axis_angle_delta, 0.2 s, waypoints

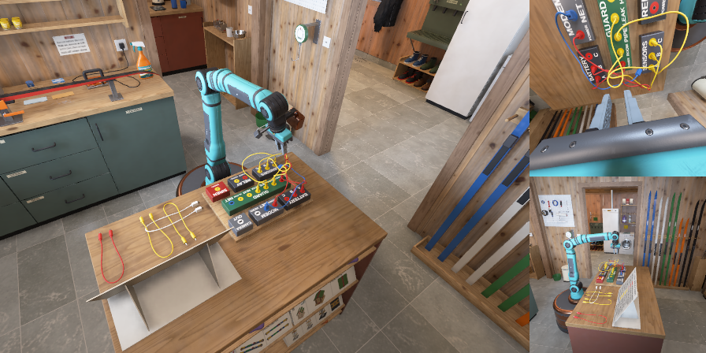R 541 249 273, -11 25 -96, -92 -39 0, 24. Base. Camera 1442 -65 979, -71 20 -67, 23 97 4

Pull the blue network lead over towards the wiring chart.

position: 5.3 4.8 -1.5; rotation: -0.89 -0.42 0.19 13.3
base: 0.0 0.0 0.0
